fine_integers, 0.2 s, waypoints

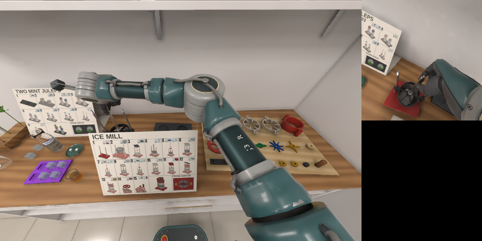R 570 307 263, 3 27 -96, 100 1 4, 0, tips 15 36 124, 17 56 126, 7 45 63, -10 43 55, -22 42 51. Base. Head -3 46. Camera 135 -4 630, 69 -4 -72, -5 -100 0
57017,30739,26272,-20726,-21115,-3212,0,1534,3593,12432,1683,5627,12576,678,4478,6306,-1011,4343,5547,-2196,4155,5088,0,0,0,-512,8009

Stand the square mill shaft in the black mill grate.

56980,30776,25874,-20676,-21156,-3203,0,1642,4473,12156,1798,4710,12267,678,4478,6294,-1024,4373,5522,-2155,4154,5090,2,3,0,-514,8009
